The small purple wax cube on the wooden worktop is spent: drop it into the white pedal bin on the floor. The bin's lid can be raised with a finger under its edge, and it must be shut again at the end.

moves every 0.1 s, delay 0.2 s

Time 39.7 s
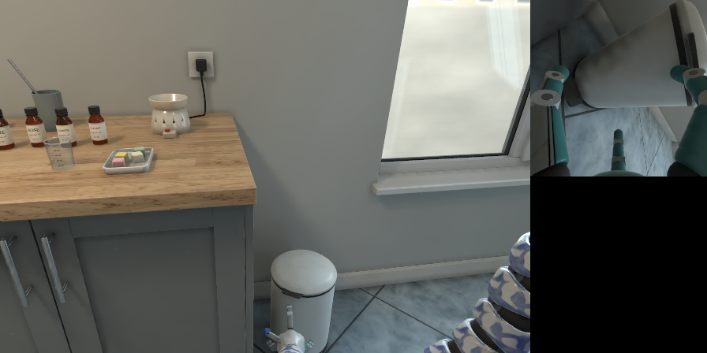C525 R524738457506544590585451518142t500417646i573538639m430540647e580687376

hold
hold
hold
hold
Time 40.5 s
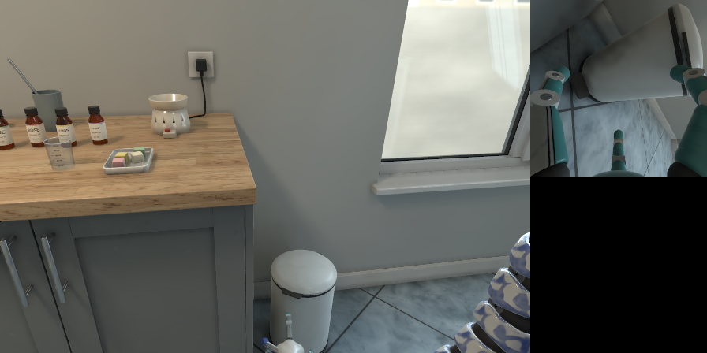C525 R523738450507544590585451518142t500418646i573538639m429541647e580686372

hold
hold
hold
hold
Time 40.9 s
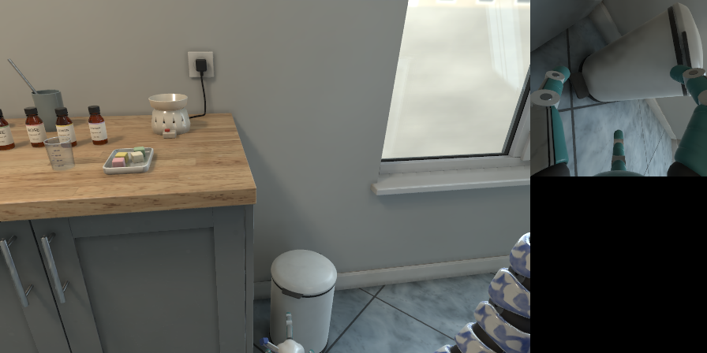C525 R523738450507544590585451518142t500418646i573538639m429541647e580686372

done
